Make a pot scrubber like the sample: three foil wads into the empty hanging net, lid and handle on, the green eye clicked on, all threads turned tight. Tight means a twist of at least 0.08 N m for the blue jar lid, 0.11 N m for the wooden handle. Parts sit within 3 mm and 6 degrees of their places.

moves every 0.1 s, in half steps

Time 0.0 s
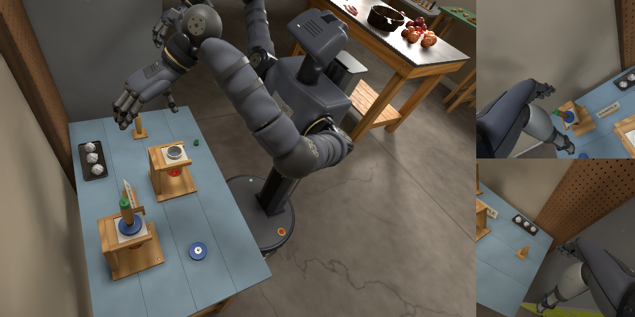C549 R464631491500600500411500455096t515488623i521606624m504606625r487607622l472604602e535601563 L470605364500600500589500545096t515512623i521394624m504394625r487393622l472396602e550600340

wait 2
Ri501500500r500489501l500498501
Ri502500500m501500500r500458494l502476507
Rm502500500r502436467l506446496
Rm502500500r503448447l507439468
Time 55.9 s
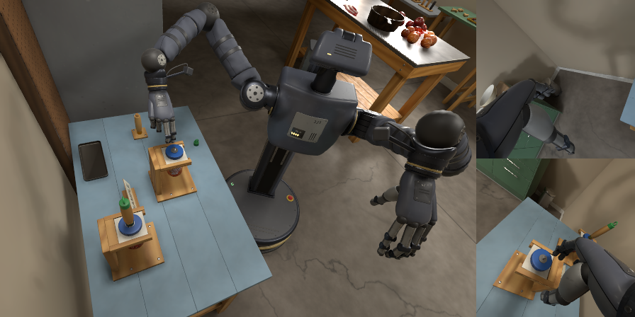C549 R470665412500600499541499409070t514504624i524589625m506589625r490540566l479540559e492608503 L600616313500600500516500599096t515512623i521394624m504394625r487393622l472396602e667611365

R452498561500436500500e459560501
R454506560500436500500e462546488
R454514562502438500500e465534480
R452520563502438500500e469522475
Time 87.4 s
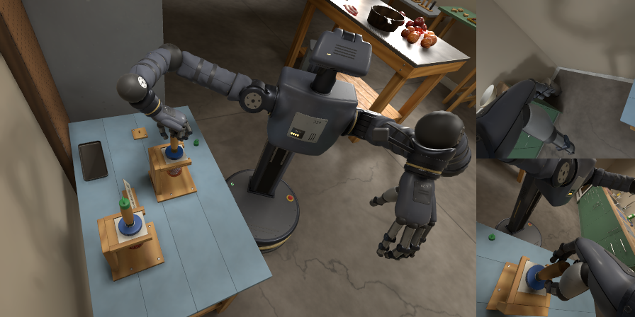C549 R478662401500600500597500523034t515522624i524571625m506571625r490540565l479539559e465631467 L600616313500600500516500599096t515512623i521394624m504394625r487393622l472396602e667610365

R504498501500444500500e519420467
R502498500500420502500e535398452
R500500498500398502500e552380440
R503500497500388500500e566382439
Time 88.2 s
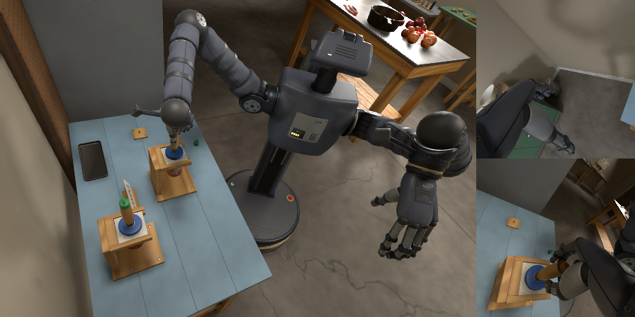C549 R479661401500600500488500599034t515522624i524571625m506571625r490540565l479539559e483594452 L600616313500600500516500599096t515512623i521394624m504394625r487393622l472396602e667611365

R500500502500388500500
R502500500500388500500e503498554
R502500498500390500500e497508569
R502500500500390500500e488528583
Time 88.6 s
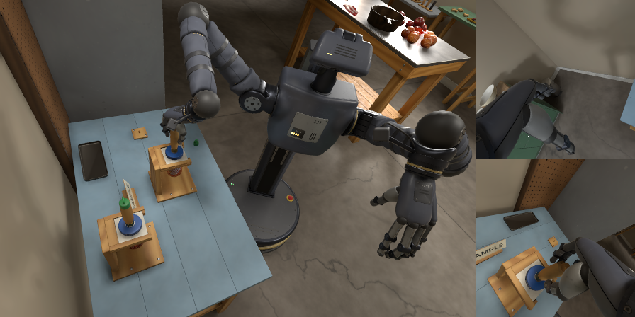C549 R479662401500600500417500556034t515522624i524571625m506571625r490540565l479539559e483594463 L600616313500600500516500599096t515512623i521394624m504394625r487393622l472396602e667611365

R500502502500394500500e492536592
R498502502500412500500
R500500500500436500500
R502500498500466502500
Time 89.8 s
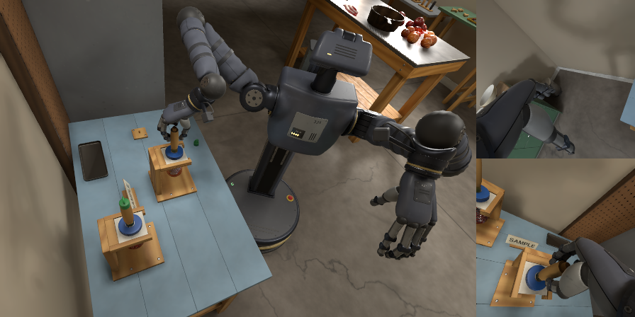C549 R479662401500600500401500487024t515527624i524565625m506565625r490540565l479539559e480605482 L600616313500600500516500599096t515512623i521394624m504394625r487393622l472396602e667611365

Rt500503500i500495500m500495500
Rt500507499i499497499m500497499
Rt502519494i498492497m500492496r500501498l500500498
Rt503529489i498487495m499487493r500500497
Rt503530488i498486495l501500497
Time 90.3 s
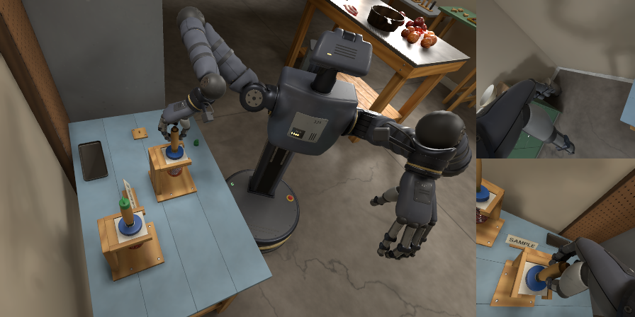C549 R479662401500600500401500488019t515529624i524563625m506563625r491540564l479539558e480605482 L600616313500600500516500599096t515512623i521394624m504394625r487393622l472396602e667611365

R500500500500508500500t503530488i498485494m499485493r500500497
R500500500500532498500i497485495r500500497l501501498
R500500500500558498500l500500498e516450442
R500500498502580500500r499500497l500500498
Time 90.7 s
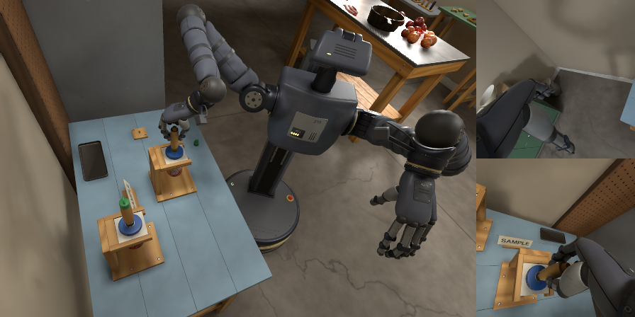C549 R479662402501600500401501511018t515530624i523563625m506563625r491540561l479540555e482600475 L600616313500600500516500599096t515512623i521394624m504394625r487393622l472396602e667610365

R502500498502596500500
R500500500500602500500r500501497l500501498
R500500500500602500500e528466426
R500502500500602500500
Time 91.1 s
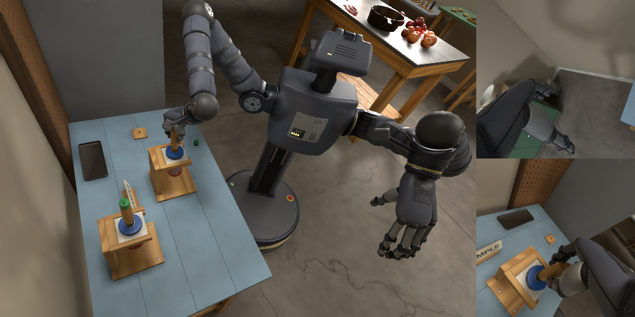C549 R479662401500600500436500577018t515530624i523563625m506563625r490541558l479540553e488589457 L600616313500600500516500599096t515512623i521394624m504394625r487393622l472396602e667611365

R500502500500602500500r499501499l500501498
R500502500498602500500e484516470
R500502502498602500500
R498502502500602498500i498484494r500502499
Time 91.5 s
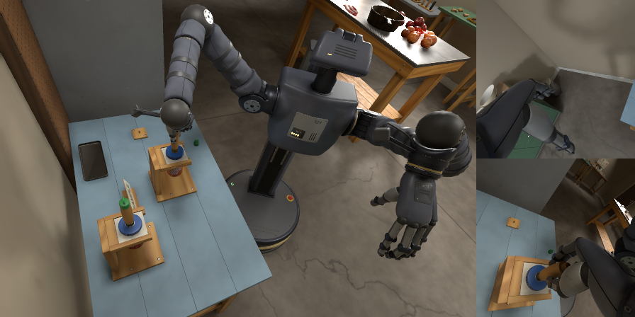C549 R479662401500600500500500600018t515530624i523563625m506563625r490541557l478541551e487590449 L600616313500600500516500599096t515512623i521394624m504394625r487393622l472396602e667611365

R500502500500602498500
R500502500498602500500e478520528
R500504500498602500500
R498504502500602500500
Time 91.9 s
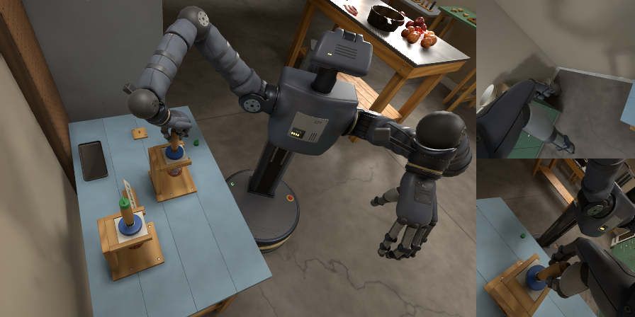C549 R479662401500600500577500563018t515530624i524562625m506563625r490543556l478541551e484593453 L600616313500600500516500599096t515512623i521394624m504394625r487393622l472396602e667611365

R500504502500602500500e492512564
R500504500500602500500e491520582
R500504500500600500500e502514584
R500504502500602502500e513510591
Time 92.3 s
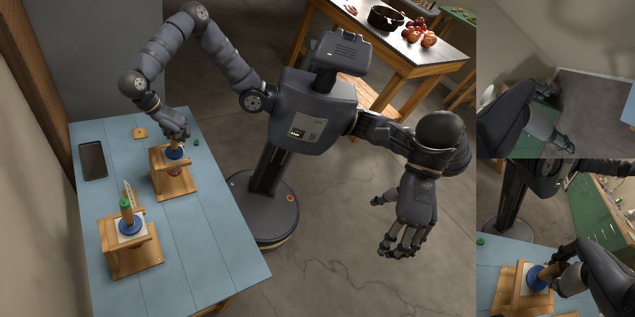C549 R479662401501600500600499500018t515530624i524562625m506563625r490543556l478541551e484595468 L600616313500600500516500599096t515512623i521394624m504394625r487393622l472396602e667611365

R502504500500602502500e523510595
R502506500500602500500e529512594
R500506502500598500500e534514589
R500506502500586502500e535510573
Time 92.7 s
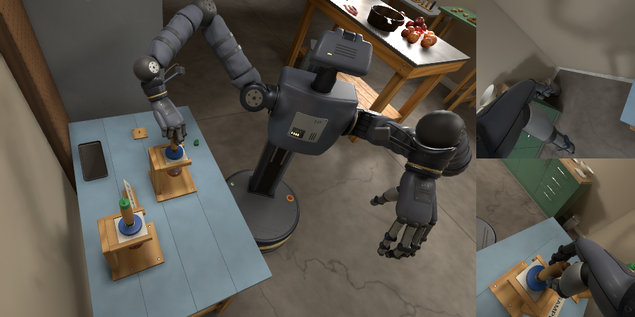C549 R479662402501600500571500429018t515530624i524562625m506563625r490543556l478541551e490597488 L600616313500600500516500599096t515512623i521394624m504394625r487393622l472396602e667611365

R500506500500570502500e534502550
R500506500500552502500e528496531
R500506500500538502500e522494519
R498506500502532502500e520492512
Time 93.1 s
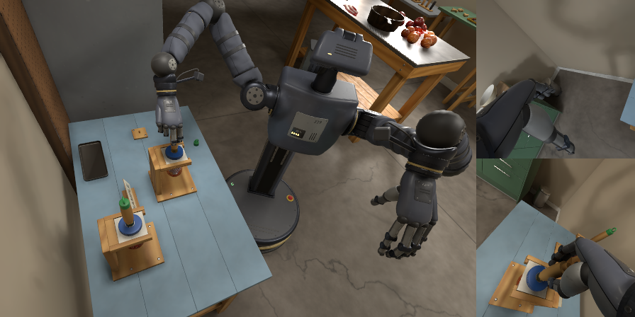C549 R479662402501600499526499404017t511530623i524561625m506563625r490543556l478541551e496597496 L600616313500600500516500599096t515512623i521394624m504394625r487393622l472396602e667610365

R498506500502530502500e521490509
R498506500502530502500t509529489i497486495e523486507
R498506502500528502500
Rt511529488m500484493e514490501
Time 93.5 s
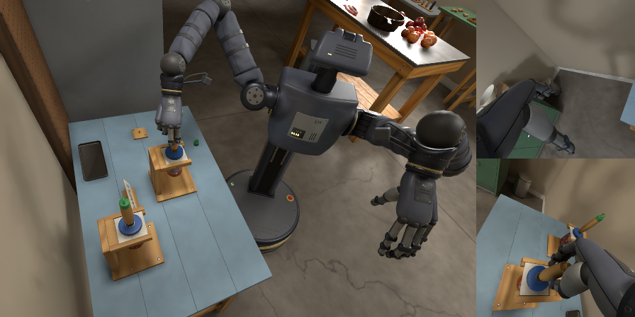C549 R479662402501600499504499400017t510530623i524561625m506564625r490543556l478541551e501594498 L600616313500600500516500599096t515512623i521394624m504394625r487393622l472396602e667611365

R498506502502504500500
Rt512529488
hold
R498500500500500500500
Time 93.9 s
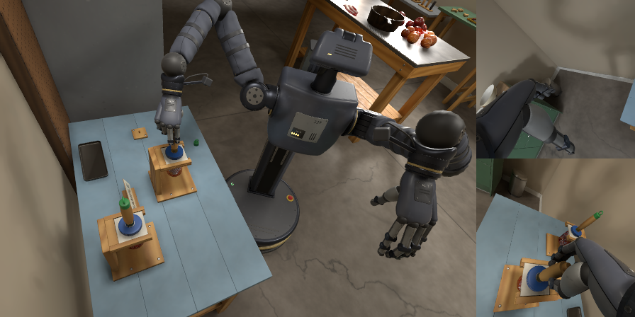C549 R479662401501600499501499400017t510530623i524561625m507564625r490543556l478541551e501594498 L600616313500600500516500599096t515512623i521394624m504394625r487393622l472396602e667611365

Rt513530488
hold
R500502500
hold
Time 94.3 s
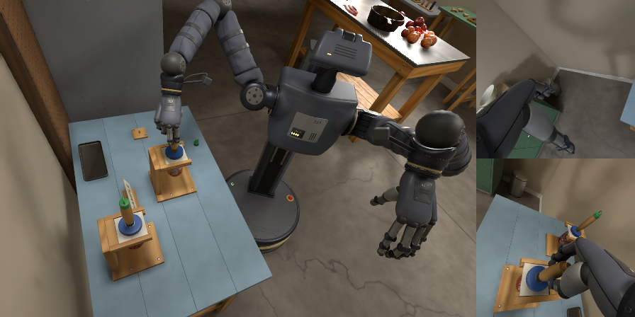C549 R479662402502600499502499400018t511530623i524561625m507564625r490543556l478541551e501594498 L600616313500600500516500599096t515512623i521394624m504394625r487393622l472396602e666611365

R500500500500500500500t514530488
hold
hold
hold
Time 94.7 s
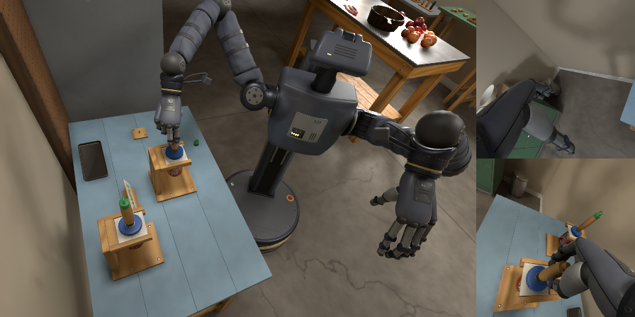C549 R479662402502600499502499400018t513529624i524562625m507563625r490543556l478541551e501595498 L600616313500600500516500599096t515512623i521394624m504394625r487393622l472396602e666611365

Rt512529489
Rt506515496i498493498m499493497
Rt499500500i500501500m500501500
Rt500499500i500502500m500502500
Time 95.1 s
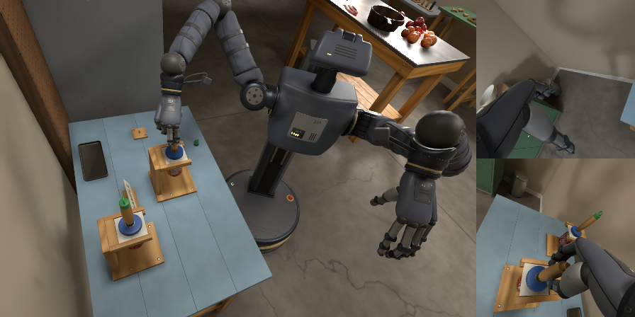C549 R479662402502600499502499400020t513528624i524562625m507564625r490543556l478541551e501595498 L600616313500600500516500599096t515512623i521394624m504394625r487393622l472396602e666611365

Rt500498500i500503500m500503500
Rt501497500i500503500m500504500
Rt501493500i500508500m500507500r500498502l500499501
Rt502494500r500497504l500499503
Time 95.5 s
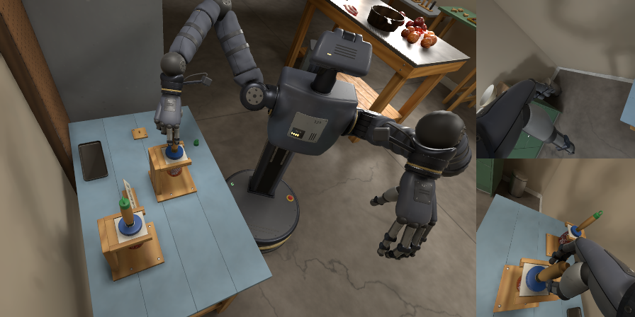C549 R479662401502600499502499400032t513523624i525569625m507570625r490542557l478541551e501594498 L600616313500600500516500599096t515512623i521394624m504394625r487393622l472396602e666611365

Rt502496500i499505500r500498506l501497504
Rt501500500l501499505
Rr500500503
Rr500500502l500500503
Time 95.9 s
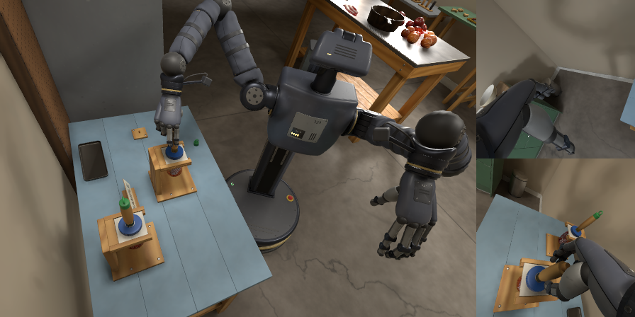C549 R479662401502600499502499400036t515521624i524572625m507572625r490540563l479539557e501594498 L600616313500600500516500599096t515512623i521394624m504394625r487393622l472396602e667611365

Rr500500502
Rr500500502l500500502
Rr500500502
Rr500500502
R500494500 L500496500
R500482500l501500501e500482500 L500482500e500482500
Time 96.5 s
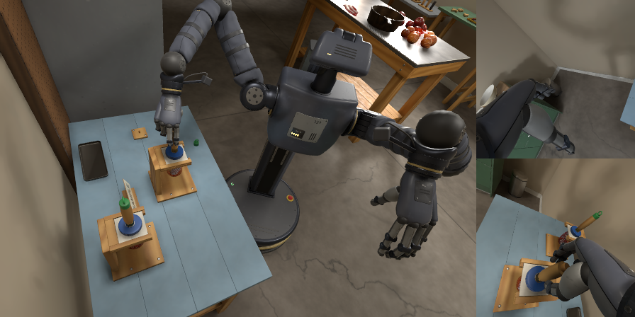C549 R479661401502600499502499400036t515521624i524572625m507572625r490540566l478539559e501594498 L600615313500600500516500599096t515512623i521394624m504394625r487393622l472396602e666610365

R500468500e498464500 L500466500e500466500
R500456500e500456500 L500454502e500456500
R502448500e502456500 L502448502e495452503
R500450500e504458501 L500450500e497454503
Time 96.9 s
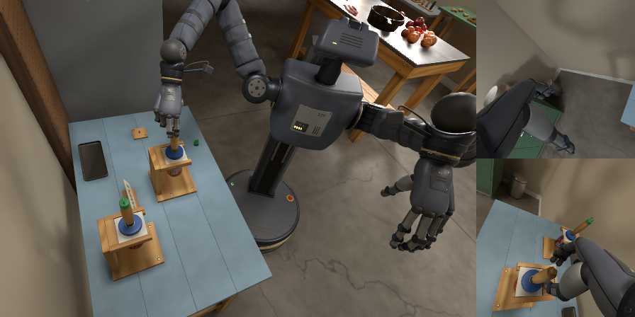C549 R479652401502600499502499400036t515521624i524572625m507572625r490540566l479539560e501585498 L600606313500600500516500599096t515512623i521394624m504394625r487393622l472396602e666601365

R500460500e500462500 L500460500e500460500
R500462500e500462500 L500464500e500462498
R500462500e500460500 L500464500e500462498
R500464500e498460500 L500464500e502464498
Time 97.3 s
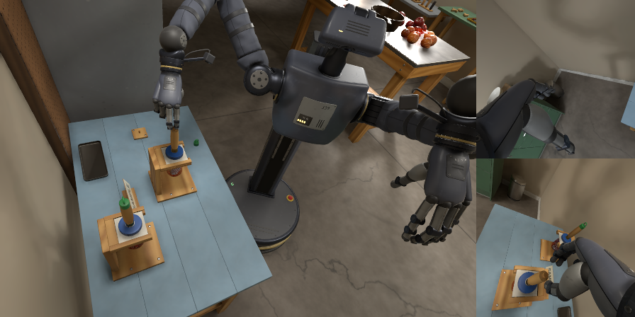C549 R479643401502600499502499400036t515521624i524572625m507572625r490540566l479539560e501577498 L600597313500600500516500599096t515512623i521394624m504394625r487393622l472396602e666592365

R500474500e494462499 L500474500e507468497
L500488500
hold
hold
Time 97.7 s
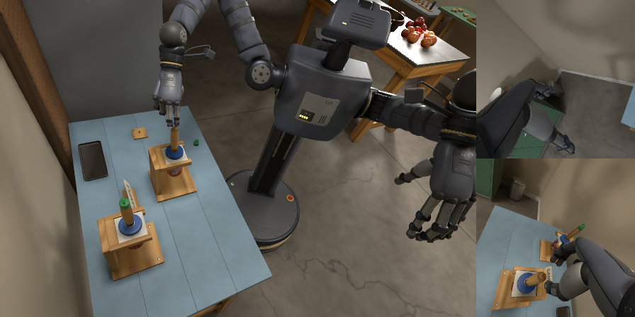C549 R479640401502600499502499400036t515521624i524572625m507572625r490540566l479539560e501572498 L600593313500600500516500599096t515512623i521394624m504394625r487393622l472396602e667588365

R500496500
hold
R499498504500498500500t500503500i500496500m499496500
R495502513500484500500t500510500i500495500m499490500
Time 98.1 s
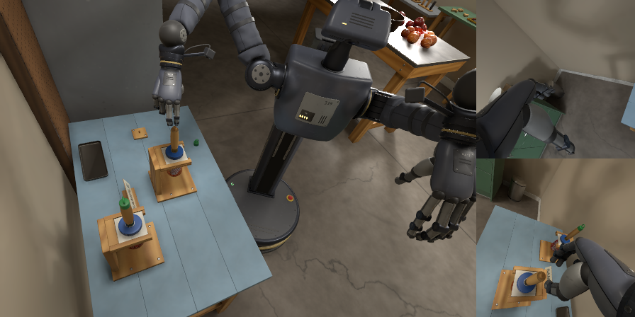C549 R479640402502600499504499400032t515523624i524570625m506570625r490540566l479539560e501572498 L600593313500600500516500599096t515512623i521394624m504394625r487393622l472396602e666588365

R488504528498468500500i500495500m500495500e462564533 L500500500
R480512547498454500500t500504500i500495500m500495500e452594545
R480524563500444500500t500502500i500495500m500497500e459594538
R489540571500444500500t501505499i500497499m500496499r500500499l500500499
